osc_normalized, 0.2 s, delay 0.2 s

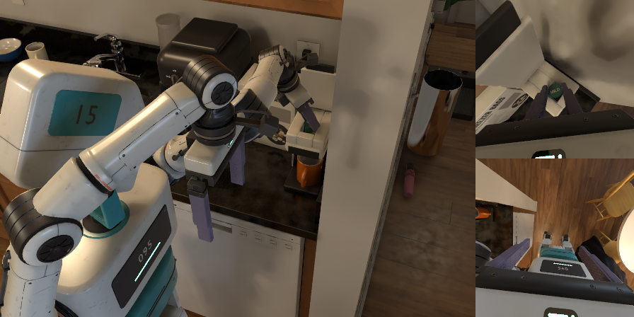R 299 60 470, 0 0 -100, 0 -100 0, 128. L 314 607 247, 32 33 -89, 72 -70 0, 36. Camera 565 -436 1109, -31 66 -69, 92 38 -5

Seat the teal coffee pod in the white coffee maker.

[0.000, 0.000, 0.000, 0.000, 0.000, 0.000, -1.00, 0.000, -0.001, -0.006, 0.000, 0.000, 0.000, 0.50]
